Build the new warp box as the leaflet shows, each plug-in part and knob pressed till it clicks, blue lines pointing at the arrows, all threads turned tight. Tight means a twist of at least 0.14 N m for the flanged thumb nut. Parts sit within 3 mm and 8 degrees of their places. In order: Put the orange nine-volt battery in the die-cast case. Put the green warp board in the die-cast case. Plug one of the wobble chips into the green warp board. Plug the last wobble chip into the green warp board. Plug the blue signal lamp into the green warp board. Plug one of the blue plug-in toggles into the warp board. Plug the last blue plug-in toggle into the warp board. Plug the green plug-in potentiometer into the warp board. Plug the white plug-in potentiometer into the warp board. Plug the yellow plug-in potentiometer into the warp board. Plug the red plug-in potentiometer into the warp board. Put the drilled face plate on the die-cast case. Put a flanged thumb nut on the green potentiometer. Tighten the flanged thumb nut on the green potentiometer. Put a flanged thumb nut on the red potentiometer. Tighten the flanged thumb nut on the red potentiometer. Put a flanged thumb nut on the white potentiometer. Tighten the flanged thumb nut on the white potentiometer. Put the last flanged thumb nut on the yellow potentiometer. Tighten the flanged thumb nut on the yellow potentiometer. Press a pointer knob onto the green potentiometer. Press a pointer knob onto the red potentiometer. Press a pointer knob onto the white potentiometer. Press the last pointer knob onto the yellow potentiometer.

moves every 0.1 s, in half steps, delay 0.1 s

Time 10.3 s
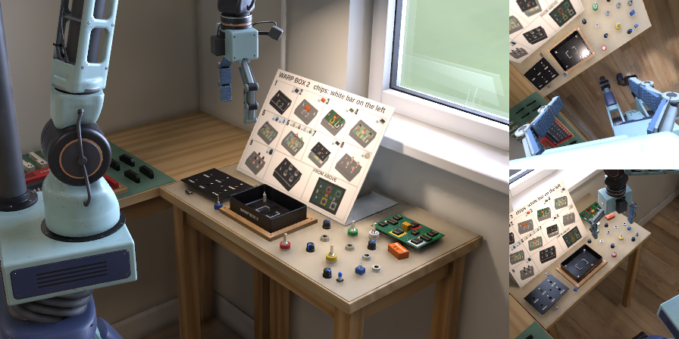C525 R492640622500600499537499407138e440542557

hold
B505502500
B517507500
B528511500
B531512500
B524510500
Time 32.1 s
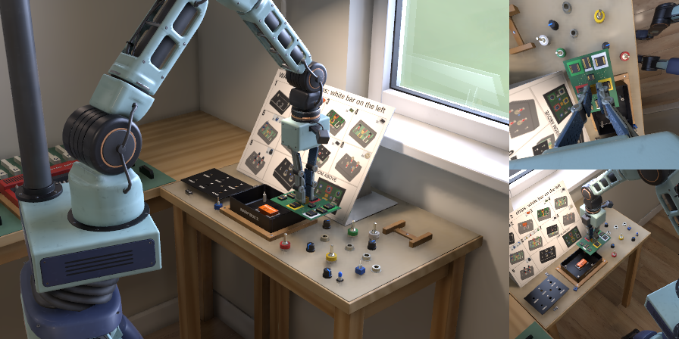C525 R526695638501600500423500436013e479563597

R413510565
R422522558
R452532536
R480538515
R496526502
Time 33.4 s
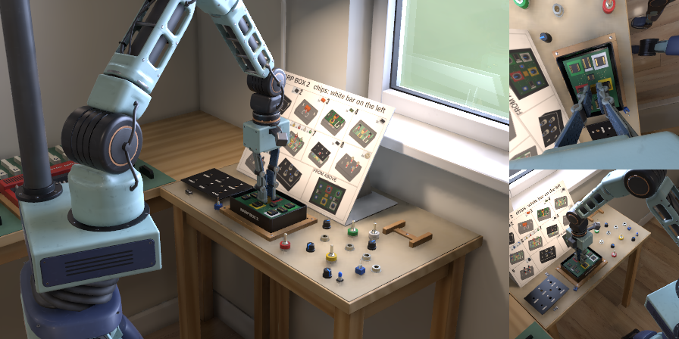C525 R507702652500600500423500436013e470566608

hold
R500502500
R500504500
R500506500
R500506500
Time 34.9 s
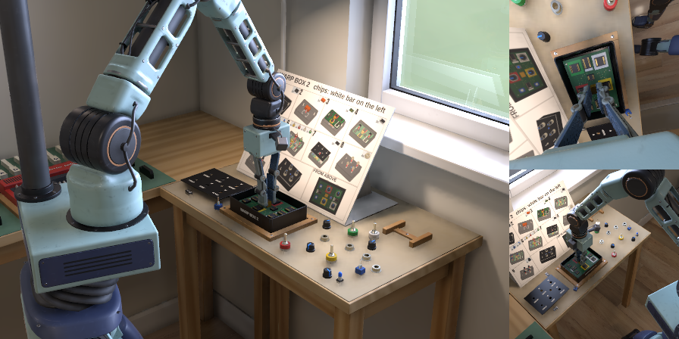C525 R508705652501600500423501436013e472568609

hold
R500522500
R500514500
R500508502
R500506502500500500510
R500502502500500500508
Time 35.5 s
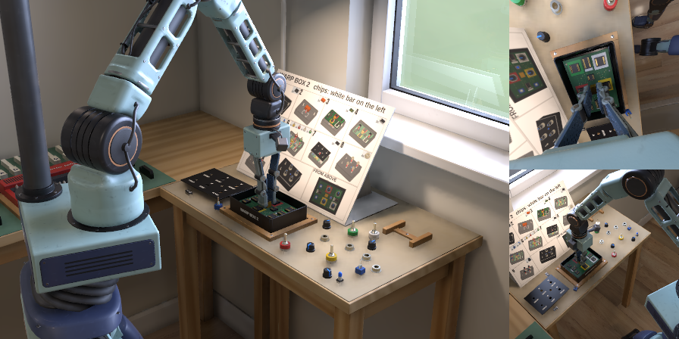C525 R508705652500600500423500436013e471567609

hold
R500498498
hold
R500500500
hold
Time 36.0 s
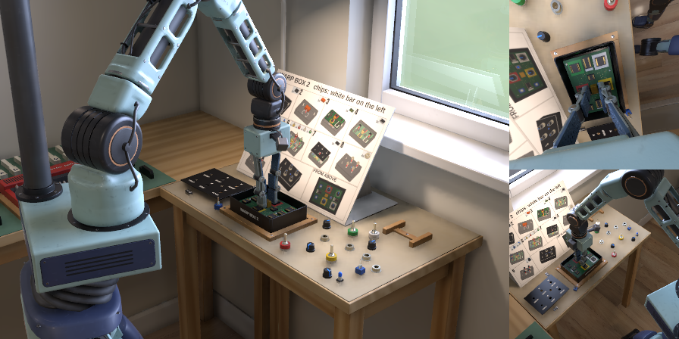C525 R508705652500600500423500436021e471567609

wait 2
R500482502
R499464508500496500500e496484484
R494460531500476500500
R489468556500454500500
R485486576498428500500
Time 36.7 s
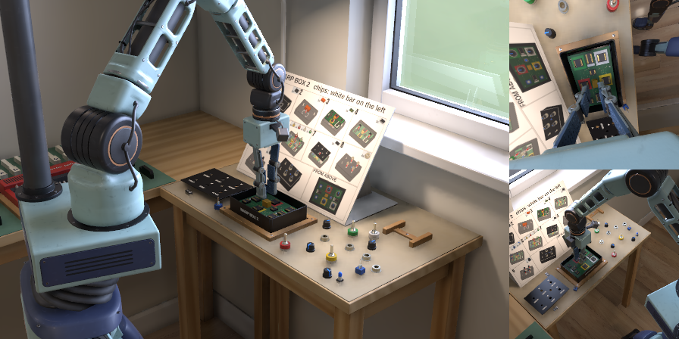C525 R507700654501600500425501434021e470565607

R482502587498406500500
R483510591500396500500
R483508591502396500500
R484506581502398500500
R486506570502402500500
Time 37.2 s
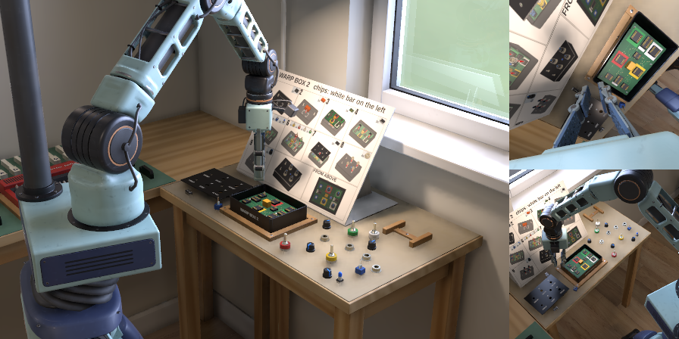C525 R503699678500600499505499400021e475575615

R492506551502426500500
R494504533502452500500
R496502515502476500500
R500500504
hold
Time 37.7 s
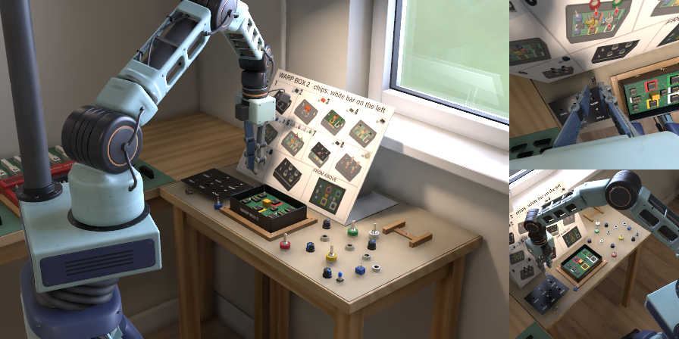C525 R500700691500600500561500421021e478583619

hold
hold
hold
hold
R500514500
R500530502
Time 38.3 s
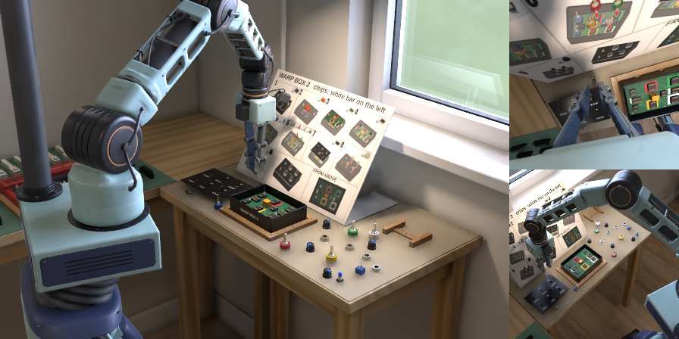C525 R501700691500600500561500421021e478583619

R502544502500502500500
R502552502
R502546502
R500534500
R500518500
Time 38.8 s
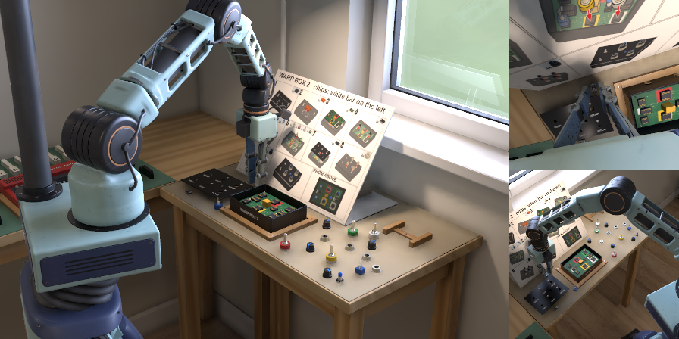C525 R501712691500600500560500420021e480590622

hold
hold
R500498500500500500479
hold
hold
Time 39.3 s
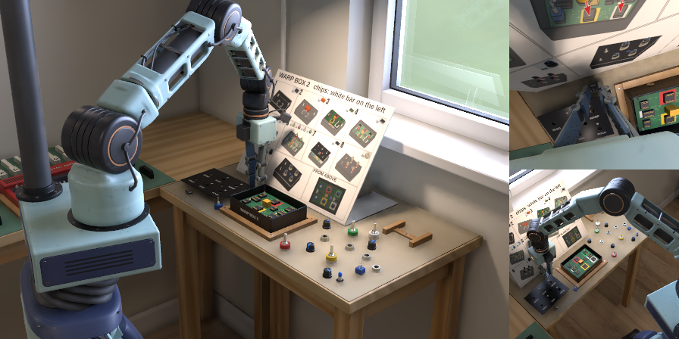C525 R501713691500600500560500420015e480591623

hold
hold
hold
hold
hold
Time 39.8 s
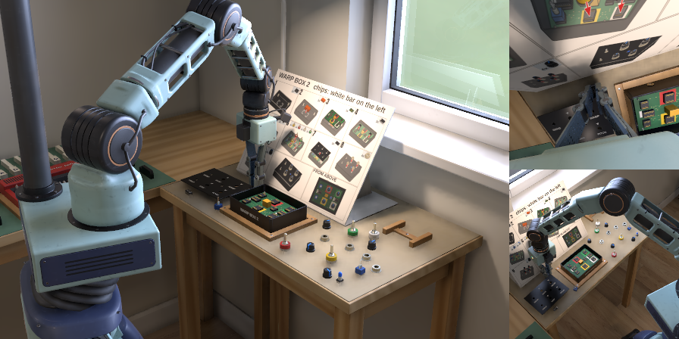C525 R501713691500600500560500420008e480591623

R500480500
R500458500500496500500
R501432492500482500500
R505420477500462500500
R519438441498434498500e525448437
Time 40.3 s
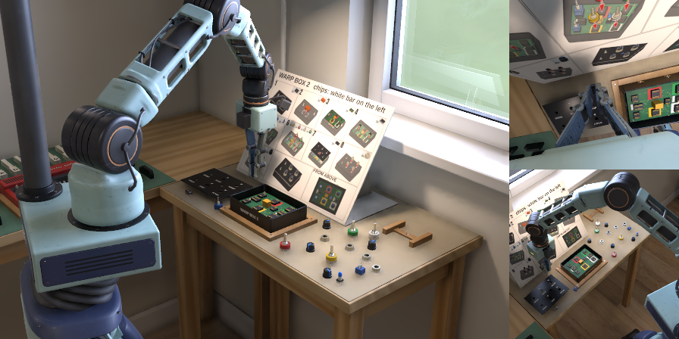C525 R501702690500600501568500427008e479585620

R531470408498410498500e541452421
R537492391498400500500
R536496385498394500500
R535500387498394500500
R535502389498396500500
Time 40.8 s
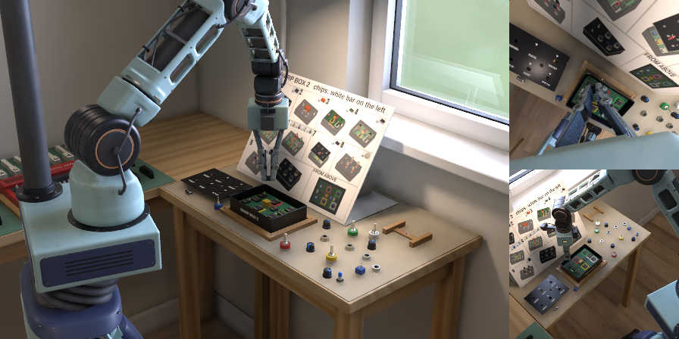C525 R510696663501600501600499506008e488572599

R534512397498412500500
R529522410498432500500
R520532445498460500500
R509538475498484500500
R501526494
